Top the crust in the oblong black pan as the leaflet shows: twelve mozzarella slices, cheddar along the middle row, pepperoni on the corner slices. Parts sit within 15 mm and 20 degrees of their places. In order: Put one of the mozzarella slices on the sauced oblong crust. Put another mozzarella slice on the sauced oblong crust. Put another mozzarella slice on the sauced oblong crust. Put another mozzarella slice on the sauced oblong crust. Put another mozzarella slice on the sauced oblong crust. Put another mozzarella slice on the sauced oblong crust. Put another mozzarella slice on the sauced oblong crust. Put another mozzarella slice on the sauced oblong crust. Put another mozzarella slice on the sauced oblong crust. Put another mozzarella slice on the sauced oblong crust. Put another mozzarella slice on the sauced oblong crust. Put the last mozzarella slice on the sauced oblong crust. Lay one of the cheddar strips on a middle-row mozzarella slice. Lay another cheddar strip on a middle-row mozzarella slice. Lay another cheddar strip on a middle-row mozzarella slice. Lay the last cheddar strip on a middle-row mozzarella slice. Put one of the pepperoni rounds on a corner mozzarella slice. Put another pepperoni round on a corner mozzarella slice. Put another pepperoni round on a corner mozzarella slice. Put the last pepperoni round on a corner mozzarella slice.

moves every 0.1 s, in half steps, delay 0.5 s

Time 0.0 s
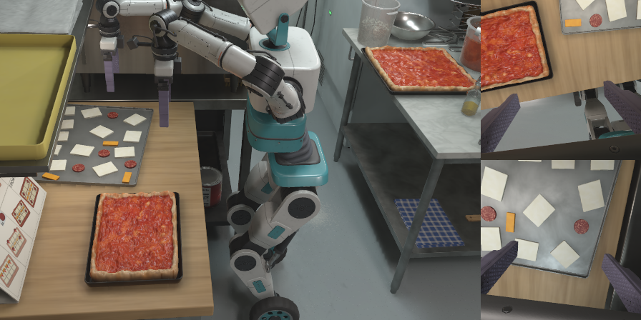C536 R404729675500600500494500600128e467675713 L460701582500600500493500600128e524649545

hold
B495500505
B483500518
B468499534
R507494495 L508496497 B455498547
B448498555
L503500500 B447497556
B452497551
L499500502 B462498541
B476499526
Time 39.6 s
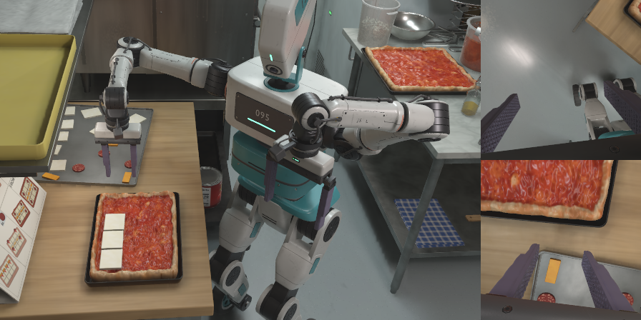C536 R426758582500600499400500493066e423691655 L544701482500600500422500563128e615648504

R493514603502504501500
R494508604502504501500e580536567
R494502604
R492502604501504498500
R493502603e579508543
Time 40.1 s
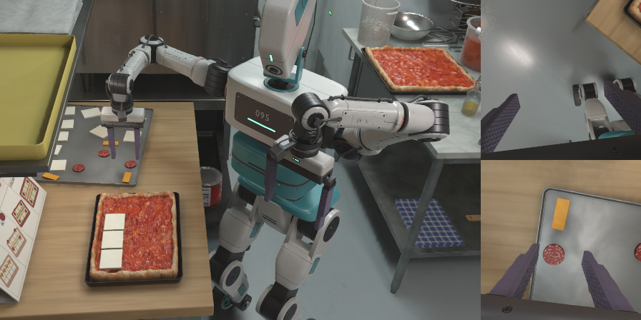C536 R424763611500600499400500496066e437700683 L544701482500600500422500563128e615649504

R494504585502502501500e569498534
R496508565502502501500
R494510543
R497510524503502500500
R499506510
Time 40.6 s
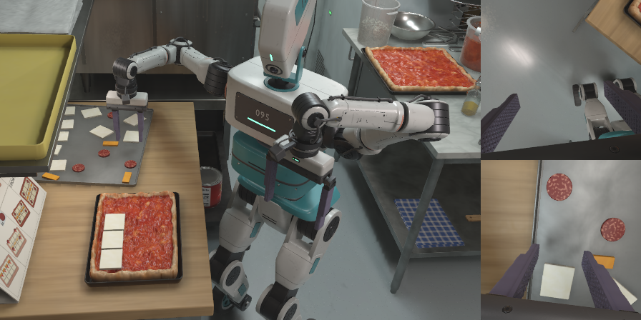C536 R422764640501600499400501500066e460709701 L544701482500600500422500563128e615648504

R500502503
hold
hold
R500514497
R500528497
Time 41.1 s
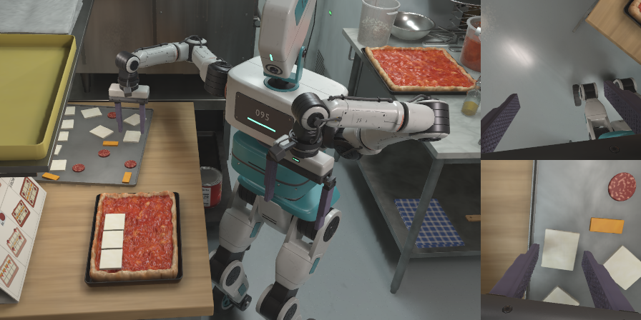C536 R421767653500600500400500502066e473709707 L544701482500600500422500563128e615648504

R500528500
R500522500499500502497
R500514500499500502496
R500506500
R500502500500500500497
hold
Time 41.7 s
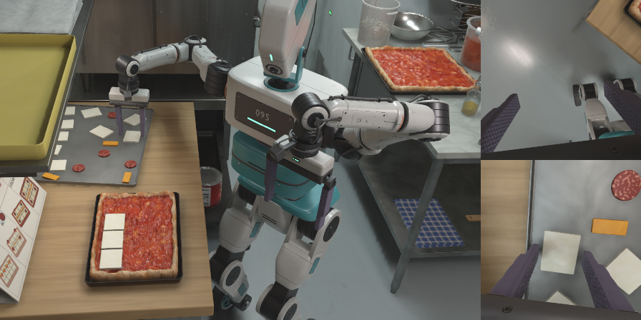C536 R421771653500600501400500502066e473709707 L544701482500600500422500563128e615648504

R500500500500500500497
hold
R500500500500500500497
hold
hold
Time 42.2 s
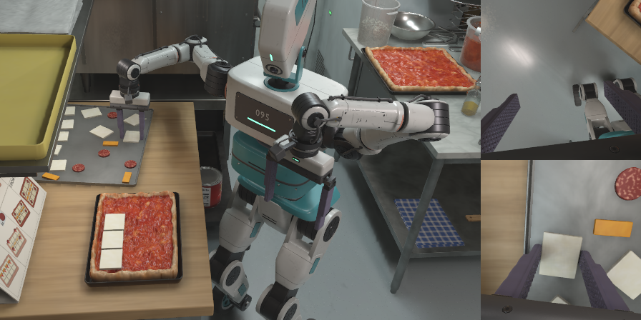C536 R421773653500600500400500502059e474709707 L544701482500600500422500563128e615648504

hold
R500500500500500500497
R500500500500500500496
hold
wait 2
R500502500500500500497
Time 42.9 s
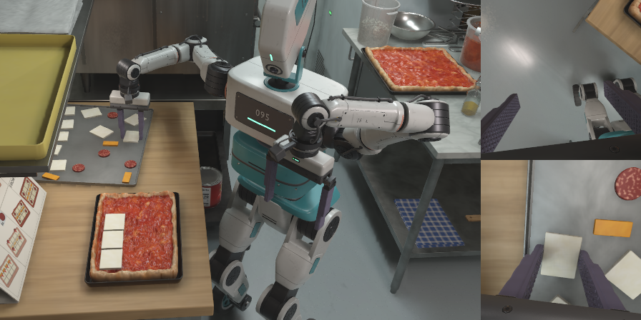C536 R421773653500600500400500502053e474709707 L544701482500600500422500563128e615648504

R500502500500500500496
R500500500500500500509
R500500500500500500497
hold
hold
R500500500500500500509
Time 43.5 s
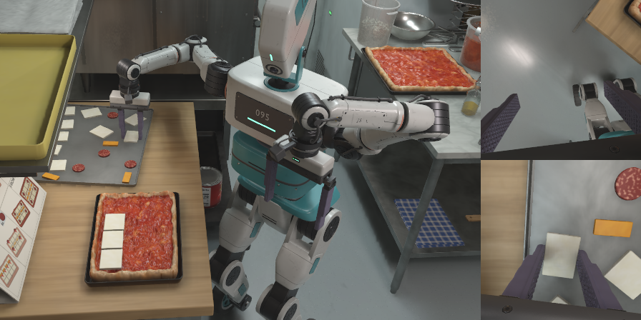C536 R421773653500600500400500502048e474709707 L544701482500600500422500563128e615648504

R500500500500500500497
R500500500500500500496
R500500500500500500509
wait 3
R500500500500500500497
hold
hold
R500500500500500500509
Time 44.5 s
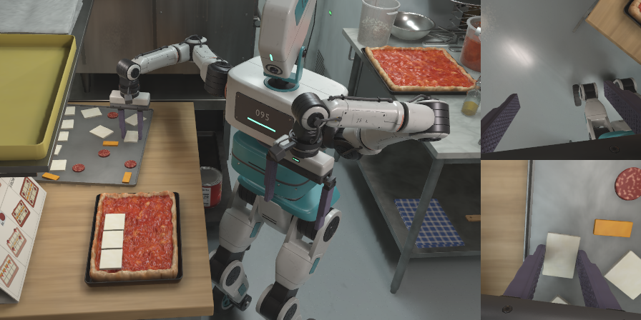C536 R421773653500600500400500502047e474709707 L544701482500600500422500563128e615648504

hold
hold
R500502500500500500497
hold
hold
R500500500500500500509
R500500500500500500509
R500500500500500500497
R500500500500500500509
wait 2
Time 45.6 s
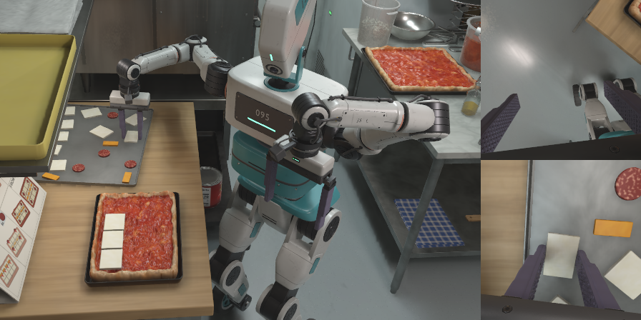C536 R421773653500600500400500502045e474709707 L544701482500600500422500563128e615648504

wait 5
R500486500e498506499
R500470497e493504496
R501462477500498500500e478502492
R504462453
R502474428500496500500
R504490408
R505498400498496499500
